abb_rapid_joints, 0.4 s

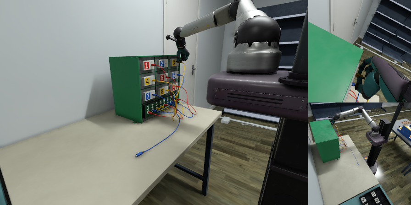R joints 69 64 68 73 80 -67 -78, 582 -443 354, 25 -3 -97, 0 -100 3, 1, tips 17 35 106, 21 57 109, 7 45 62, -10 44 55, -22 42 50. Torso joints 865. Base. Camera -9 576 418, 61 -73 -31, -77 -63 -3
MoveAbsJ [69.2,64.1,68.3,72.9,80.3,-67.3,-77.6], vmax, fine, tool0;
g_MoveTo 1.2;
Set_thumb [16.8,34.9,106.4];
Set_index [20.8,56.8,109.5];
Set_middle [6.6,45.3,61.5];
Set_ring [-10.0,43.8,55.0];
Set_little [-22.4,42.4,49.8];
Set_torso [865.2];
Set_base [0.0,0.0,0.0];

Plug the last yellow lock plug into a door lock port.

MoveAbsJ [69.3,64.0,68.3,73.0,80.2,-67.2,-77.7], vmax, fine, tool0;
g_MoveTo 15.8;
Set_thumb [16.4,24.3,106.7];
Set_index [16.6,68.3,107.3];
Set_middle [6.6,44.4,68.2];
Set_ring [-9.9,42.0,59.8];
Set_little [-21.6,40.6,54.7];
Set_base [0.3,0.0,0.0];
